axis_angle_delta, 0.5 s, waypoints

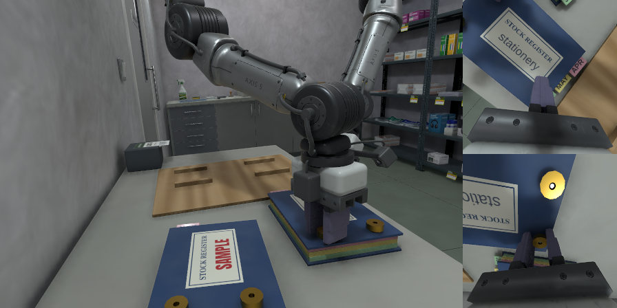R 488 -213 899, 0 0 -100, 99 -13 0, 23. L 373 -68 903, 5 -59 -81, -100 -9 0, 0. Base. Camera 725 -538 1119, -80 55 -25, 58 81 -7

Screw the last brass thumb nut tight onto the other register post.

right position: -0.1 0.1 0.0; rotation: 0.00 0.00 -1.00 21.1; gripper: 1.5
left position: -0.1 0.1 -0.5; rotation: 0.99 0.02 0.12 0.3; gripper: 0.0
base: 0.0 0.0 0.0
